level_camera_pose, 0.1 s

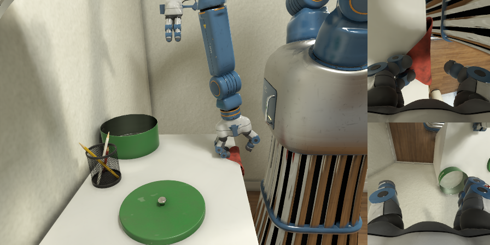R -33 63 984, 0 100 0, -8 0 -100, 115, tips 0 -72 116, 15 70 117, -15 70 117. L 154 404 723, 20 98 -1, 98 -20 -4, 50, tips 0 37 109, 15 -35 110, -16 -35 110. Camera 424, -2 39 92, 100 4 0
R492516496500600500492500400115t500500500i500500500m500500500 L539601431520598499598480496050t500500500i500500500m500500500

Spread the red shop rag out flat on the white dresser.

L543602432521598498598479493051i500500501m500500501
